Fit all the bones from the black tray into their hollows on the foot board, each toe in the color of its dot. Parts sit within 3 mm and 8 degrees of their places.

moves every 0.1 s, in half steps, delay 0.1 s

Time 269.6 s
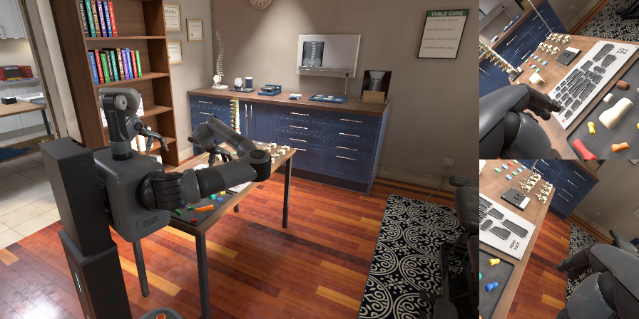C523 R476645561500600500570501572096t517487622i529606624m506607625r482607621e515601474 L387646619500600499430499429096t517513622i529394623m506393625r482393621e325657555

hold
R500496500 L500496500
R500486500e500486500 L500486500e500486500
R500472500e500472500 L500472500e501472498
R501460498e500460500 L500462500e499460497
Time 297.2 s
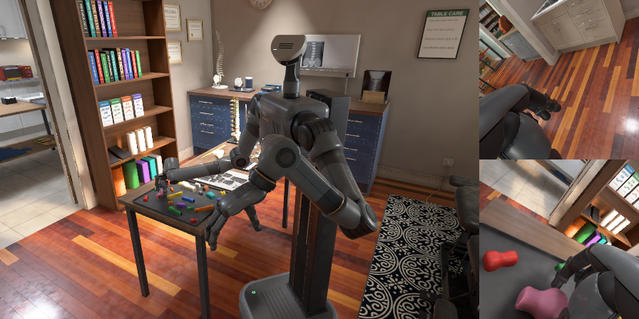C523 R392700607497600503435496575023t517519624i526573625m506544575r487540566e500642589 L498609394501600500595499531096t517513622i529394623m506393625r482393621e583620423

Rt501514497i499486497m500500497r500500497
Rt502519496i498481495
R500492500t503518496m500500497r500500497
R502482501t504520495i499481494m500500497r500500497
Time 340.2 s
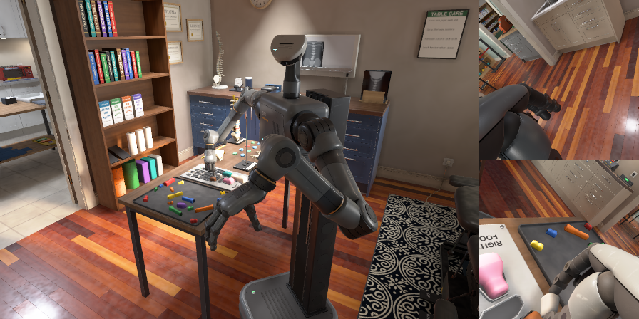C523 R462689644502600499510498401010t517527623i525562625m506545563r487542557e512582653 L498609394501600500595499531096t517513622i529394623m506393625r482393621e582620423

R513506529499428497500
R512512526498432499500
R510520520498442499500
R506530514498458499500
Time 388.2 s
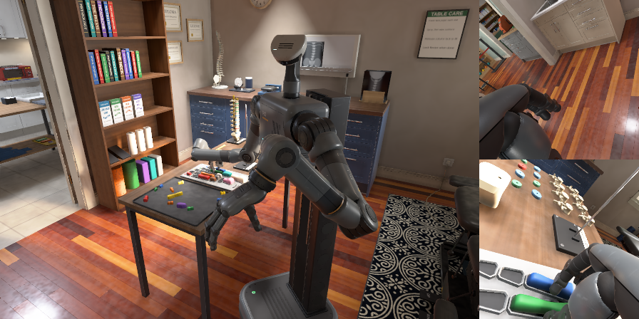C523 R463696673503600505584495554011t517528624i525565625m506544570r487540564e514643605 L498609394501600500595499531096t517513622i529394623m506393625r482393621e583620423

R500496500m500499504
Rr500500502
hold
R500498500t500497500i500503500m500500501
R498488495500498500500t500492500i501509500
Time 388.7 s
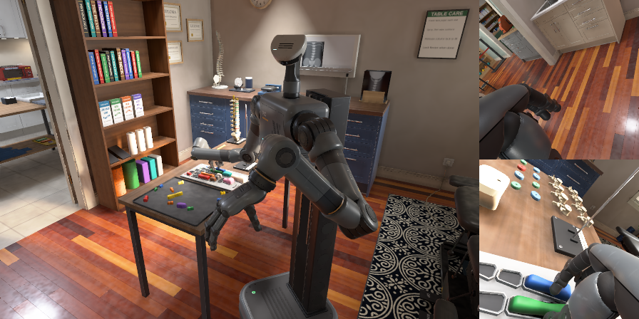C523 R463695673503600505584495554011t517527624i525566625m506544574r487540566e514643605 L498609394501600500595499531096t517513622i529394623m506393625r482393621e583620423

R495478488500492500500t500487500i501514500
R489480472498480499500t500483500i501516500
R483484454498470499500t500484500i501515500
R474490434498456499500
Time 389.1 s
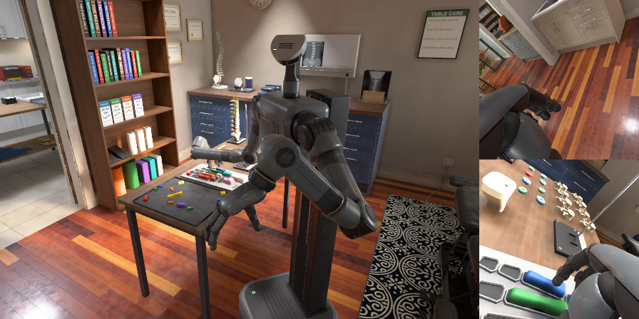C523 R461691667503600505576495565038t517510624i527583625m506544575r487540566e518644603 L498609394501600500595499531096t517513622i529394623m506393625r482393621e583620423

R468496420498446499500
R465500412498442499500
R464500411496440498500
R464500411496440498500e545502495
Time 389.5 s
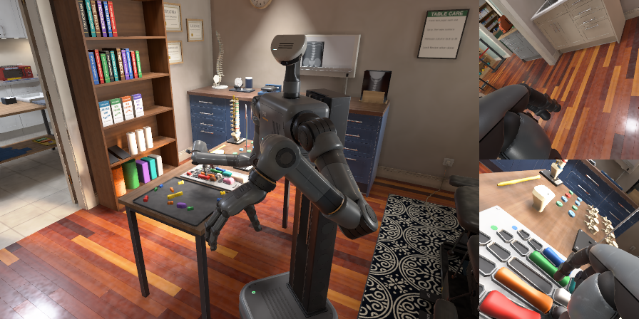C523 R453691649502600504542495591045t516504624i527588625m506544575r487540566e528646597 L498609394501600500595499531096t517513622i529394623m506393625r482393621e583620423

R463500413498442499500e543494521
R464502411497440501500e539492526
R464502414497442501500e530494517
R465502412497442501500
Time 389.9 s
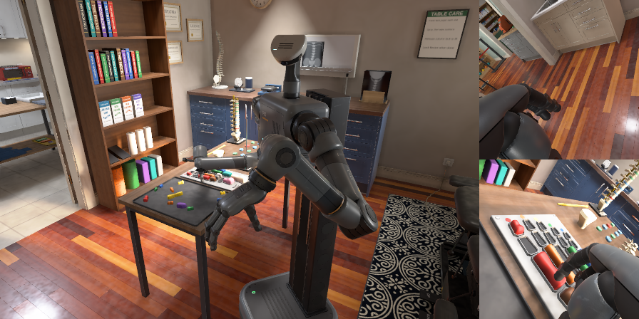C523 R446691629501600504499496600045t516504624i527588625m506544575r487540566e536645601 L498609394501600500595499531096t517513622i529394623m506393625r482393621e582620423

R464500411498440499500
R464500411498440499500
R464500414497442501500e505496504
R464500414497440501500
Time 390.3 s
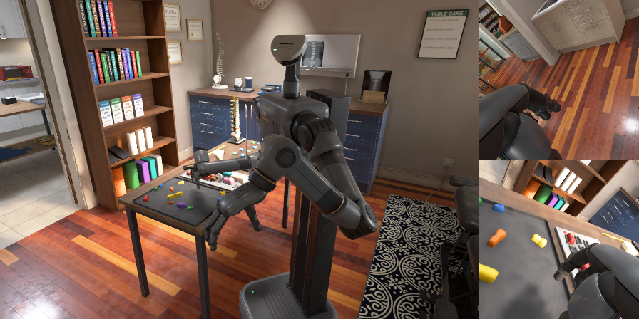C523 R438691610500600503455497589045t516504624i527588625m506544575r487540566e538644602 L498609394501600500595499531096t517513622i529394623m506393625r482393621e582620423

R463500413497440501500
R463500413497440501500
R464500415497442501500
R464504418499446502500
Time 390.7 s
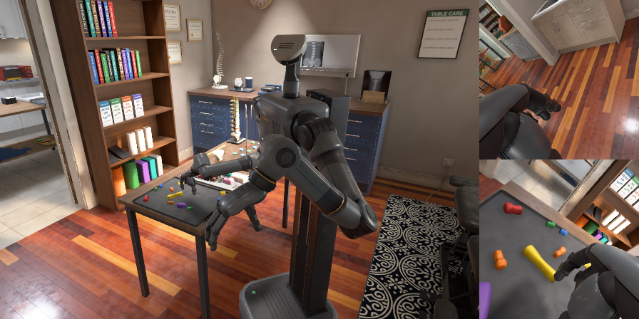C523 R430691590499600501421498561045t516504624i527588625m506544575r487540566e535644606 L498609394501600500595499531096t517513622i529394623m506393625r482393621e583620423

R468510429499452502500
R476518448499464502500
R485524471497478501500
R493518488497490501500
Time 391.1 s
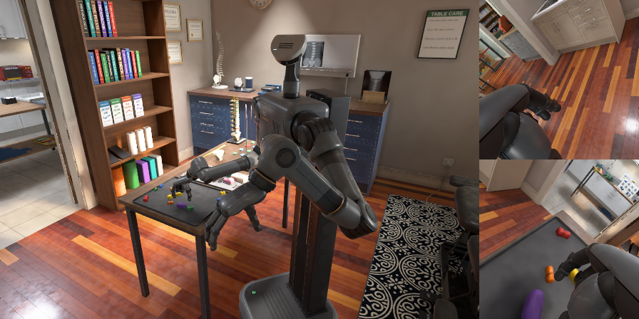C523 R425695578498600501407498537045t516504624i527588625m506544575r487540566e531643607 L498609394501600500595499531096t517513622i529394623m506393625r482393621e583620423

hold
R499500502500500500500
hold
R500502500t501502500i500497500
R499514502t500504500i499495500
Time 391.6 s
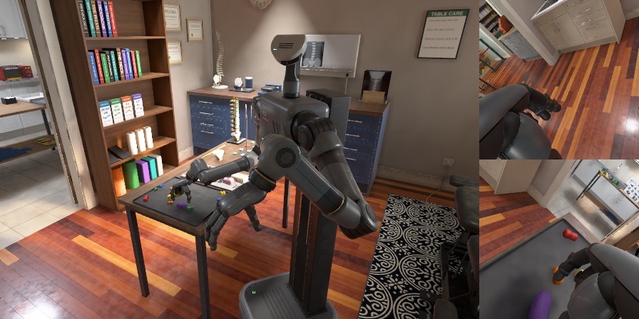C523 R425696578498600500407498536045t517504624i527588625m506544575r487540566e530643607 L498609394501600500595499531096t517513622i529394623m506393625r482393621e583620423

R499526502500498500500e496498505
R499526502t500504500i500495500
R501522503i499495500
R501512498t500503500i499495500
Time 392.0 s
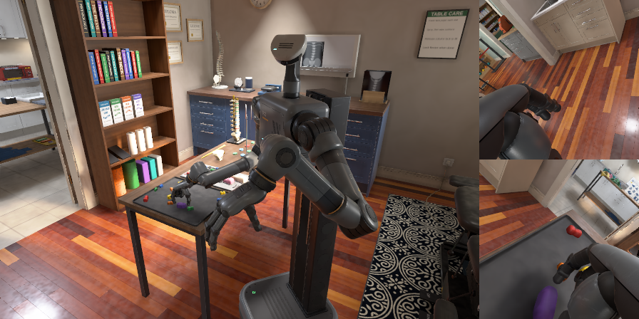C523 R425701578498600500406498535037t517509624i527581625m506544575r487540566e530643608 L498609394501600500595499531096t517513622i529394623m506393625r482393621e583620423

R501506498t500503500i500495500
R500500500t500503500i500495500
Rt500503500i500495500
Rt500499500i500499500
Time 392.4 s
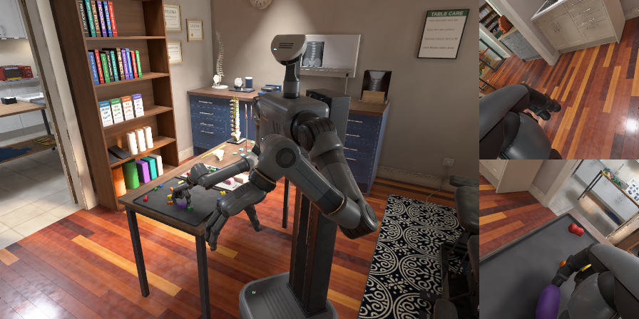C523 R425701578498600500406498535032t517511624i526576625m506544575r487540566e530643608 L498609394501600500595499531096t517513622i529394623m506393625r482393621e583620423

Rt500505500i499495499m500500499r500500499
Rt501512499i499489498m500500497r500500497
Rt501517498i499485497
R500492500m500500497r500500497
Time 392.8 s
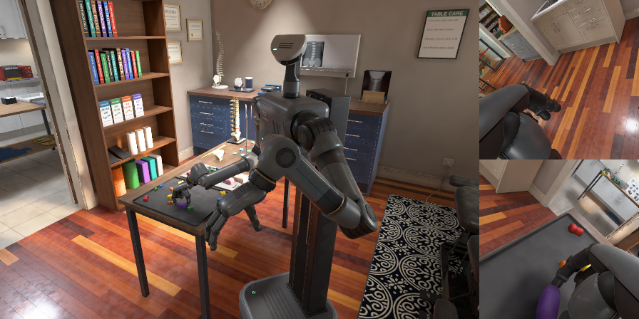C523 R425701578498600500406498535030t516513624i526574625m506544573r487540564e530643608 L498609394501600500595499531096t517513622i529394623m506393625r482393621e583620423

R501482503500502500500t502517498i499484497m500500497r500500497
R506470510500508500500m500500497r500500497
R514464518500514500500i499483496m500500497r500500497
R525464535500526500500m500500497r500500497
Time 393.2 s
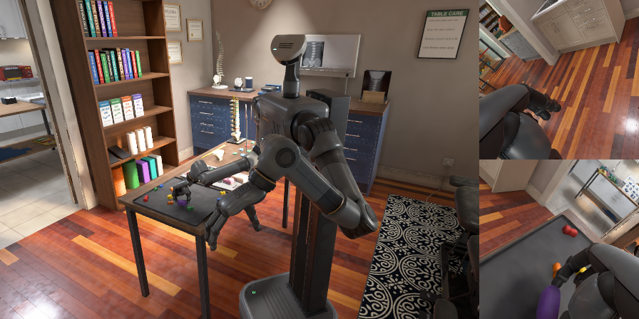C523 R426696580498600500408498540029t515513623i526574625m506544569r487540561e532643608 L498609394501600500595499531096t517513622i529394623m506393625r482393621e583620423

R536470549501540498500
R547482563501552498500t504517498m500500497r500501498e535504484
R553490573500560500500
R553496577500562500500
